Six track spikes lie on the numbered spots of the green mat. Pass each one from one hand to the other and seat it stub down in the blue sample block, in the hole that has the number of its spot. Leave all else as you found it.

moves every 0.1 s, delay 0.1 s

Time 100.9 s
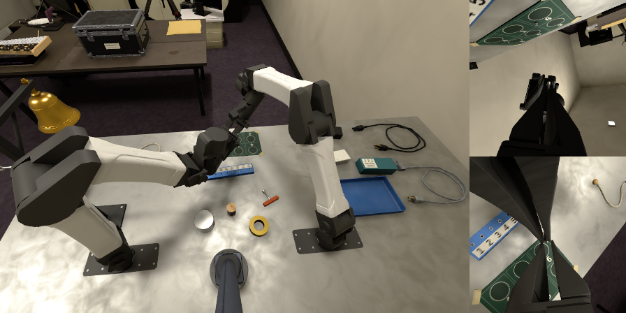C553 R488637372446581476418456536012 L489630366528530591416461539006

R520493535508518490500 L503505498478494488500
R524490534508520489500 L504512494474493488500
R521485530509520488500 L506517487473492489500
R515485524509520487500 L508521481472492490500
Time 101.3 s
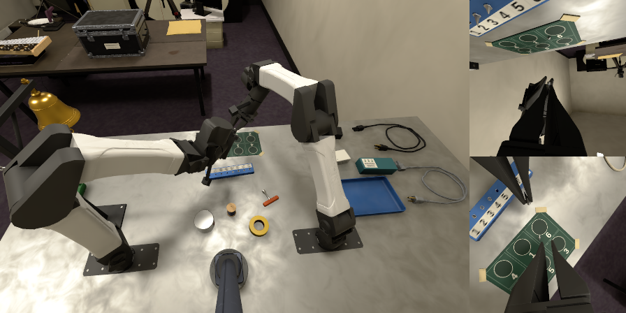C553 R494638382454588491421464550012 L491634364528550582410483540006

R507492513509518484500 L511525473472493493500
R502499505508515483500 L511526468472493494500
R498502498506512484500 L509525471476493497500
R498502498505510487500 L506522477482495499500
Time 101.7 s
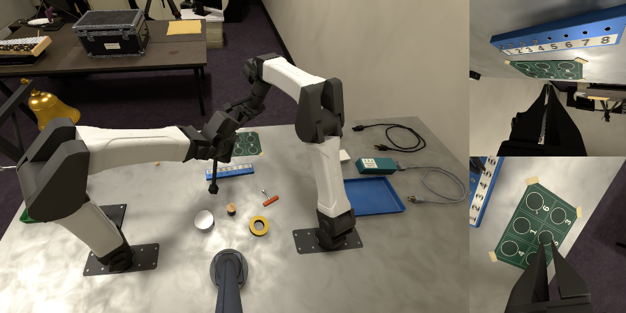C553 R497638386476597507427477565012 L494644353526575561406507532006

R500500499505508490500 L504519486488497502500
R501498499504506493500 L501516492493499503500
R500496499503504496500 L500512497
L500508498498500501500
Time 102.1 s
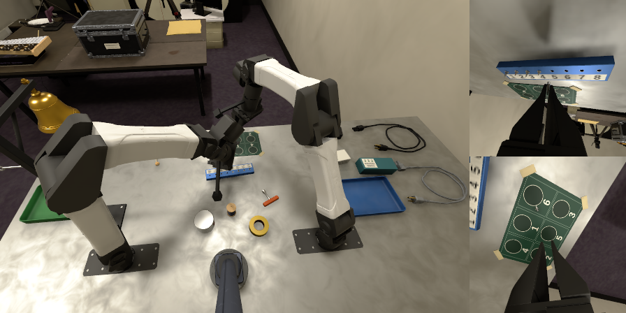C553 R497640386487598513431482570012 L494649350522582553404507529006

R500494498502501499500 L500507498498500501500
hold
hold
hold
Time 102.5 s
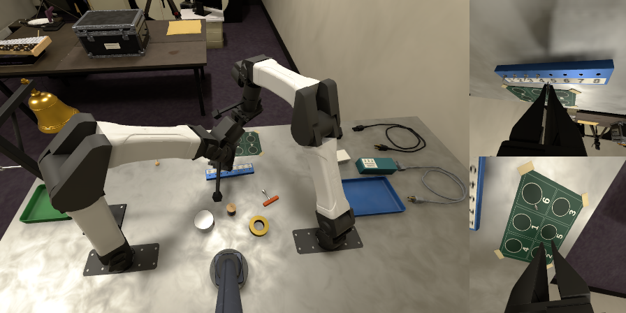C553 R497640386488598513431482570012 L494650350522582553404507529006

hold
L500509498498499501500
L499513497497498502500
L499515498497498503500
L498514498497499503500
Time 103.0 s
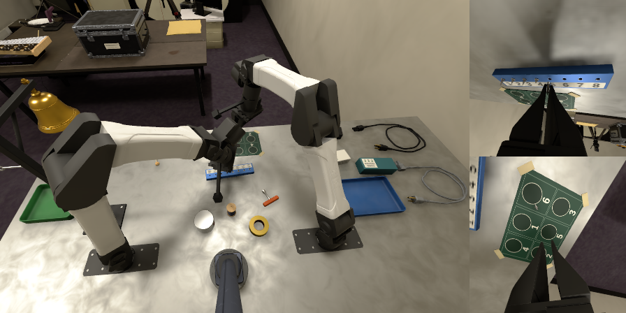C553 R497640386488598513431482570012 L494653349520583552404506527006

L499510499
L500506499
L500504499499500501500
L500501499500500500500
hold
L500501500
hold
L501501499
L501501499500500500510
L500500500
L499500501
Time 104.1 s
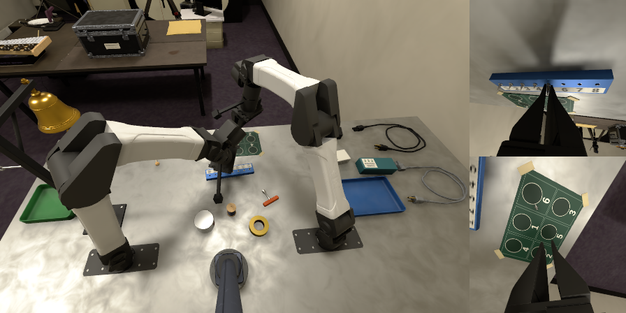C553 R497640386488598513431482570012 L494653349520583552404506527016

hold
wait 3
R498504499501500499500 L501492501502500498500
R495512500501501498500 L502482501504501496500
R492515501502501498500 L500470503507504493500
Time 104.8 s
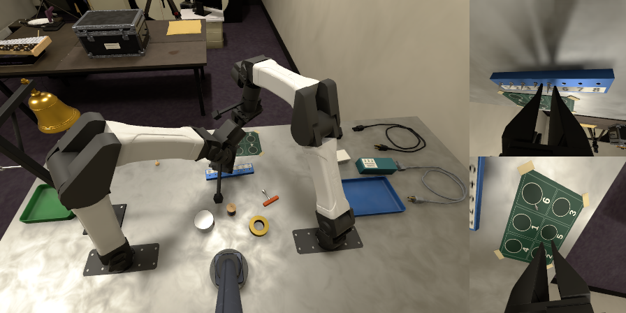C553 R496642387489598515431482570012 L494650350522582553404507528016

R489515501503501497500 L496463503509510492500
R489519498503499496500 L494460501512518493500
R490522495502497495500 L491462501515522495500
R493524490500495493500 L490467500517525496500
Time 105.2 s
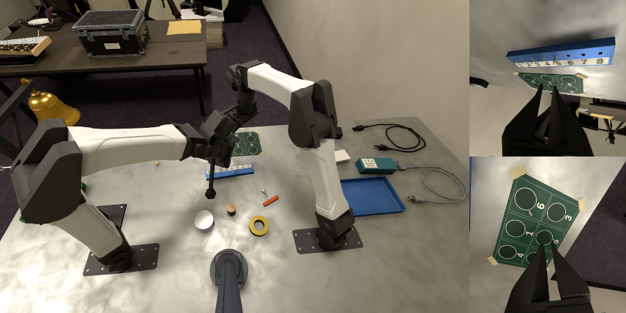C553 R492645386492598519429481568012 L492636351540570559414508550016

R495522486499493493500 L491473500517526497500
R496521485499493493500 L492478500517527497500
R498522486498494493500 L493482499516527497500
R499521489497496494500 L493486498515524497500
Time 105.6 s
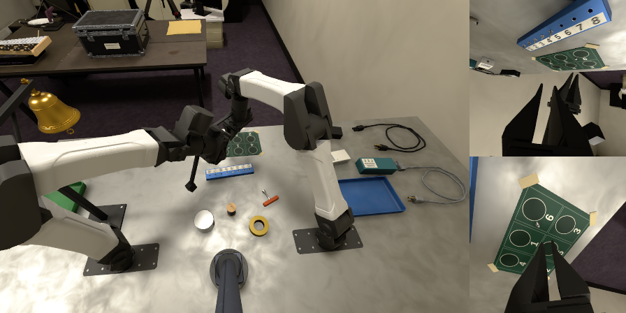C553 R491650382497598518424486563012 L490630351560558555432499574016

R500520492497498495500 L494488498513520498500
R502519494497499496500 L496491498510514498500
R503517496497500497500 L497494499507509498500
R502515497497500498500 L498497500505506499500
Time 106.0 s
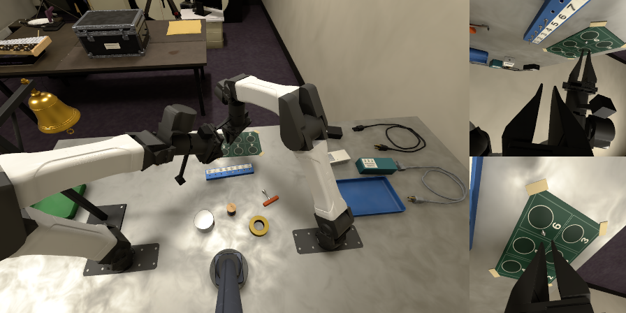C553 R491654381500599516423490563012 L488626350572550549449490585016

R501513498497500498500 L498497500504504499500
hold
hold
R499505500
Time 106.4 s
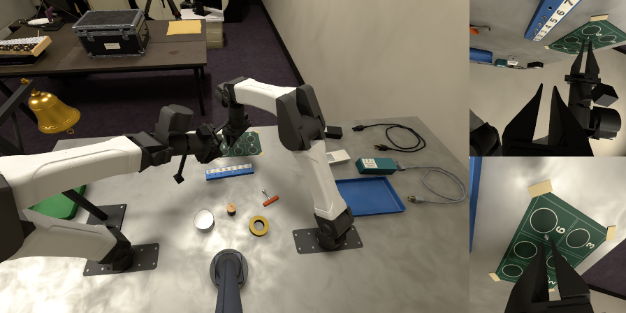C553 R491657380501599514423492563012 L488626350573549548451488586016

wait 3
R499506501499499499500
R499509501499497499500
R500511501498498498500
R501510500
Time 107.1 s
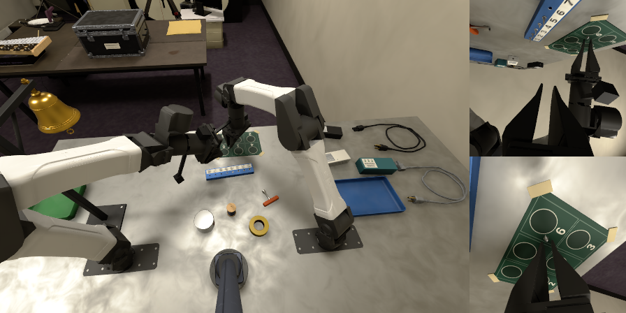C553 R491658380502599513421494562012 L488626350573549548451488586016

R501508501499499499500
hold
R499505500
R499502501500500500500
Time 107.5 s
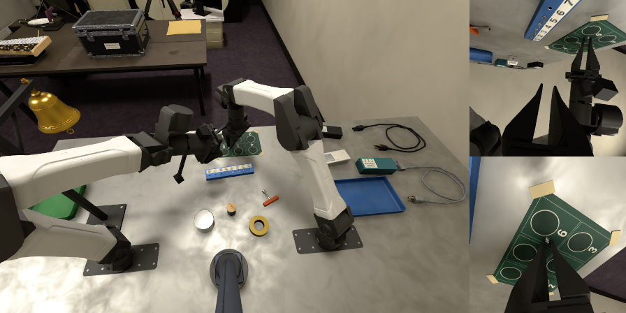C553 R491658380502599513421494561012 L488626350573549548451488586016

R500501502
hold
hold
R499501500500500500495
R500500499
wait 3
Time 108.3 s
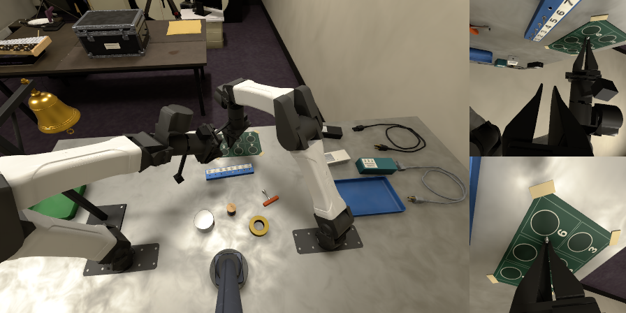C553 R491658380502599513421494561004 L488626350573549548451488586016

hold
R499490501502500502500 L502500503500500499500
R498480502503501504500 L505500506498499498500
R501473500500504509500 L507501510498499497500
R508472497495507515500 L508499513498498497500
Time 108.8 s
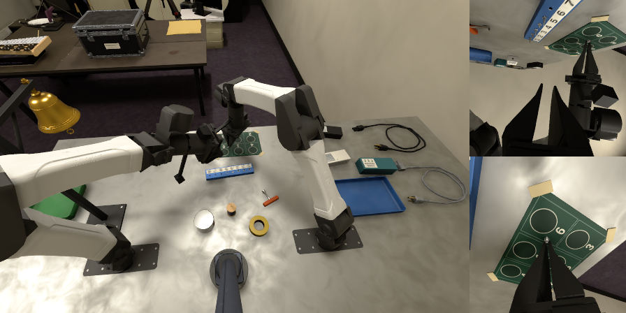C553 R491654380499599514422490562003 L489627351573549548450490586016

R514476494489510519500 L509497515499498496500
R516480490485512521500 L510496515
R512483483483511522500 L510497514500499496500
R507484476482509523500 L511499514
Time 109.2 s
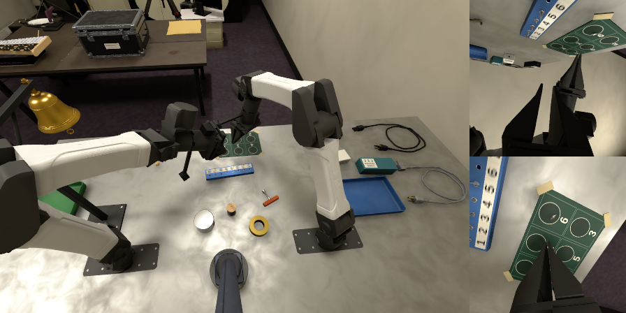C553 R496648375472596495436485575003 L492628356573548549448493585016

R502483470482507523500 L511504511
R499482467482506522500 L511508507499500499500
R498483469484505518500 L509510504
R497485474488503515500 L508510503
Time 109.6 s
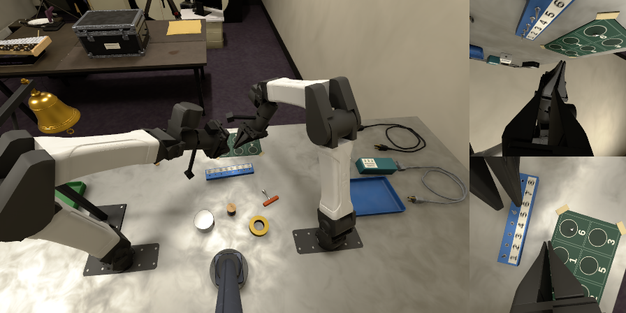C553 R496644365450584478444488582003 L494631357573548548448494585016

R496485479492502510500 L507509502
R495485483495501506500 L506510500500500500500
R496486490 L503511499
R496488494500500502500 L502512499
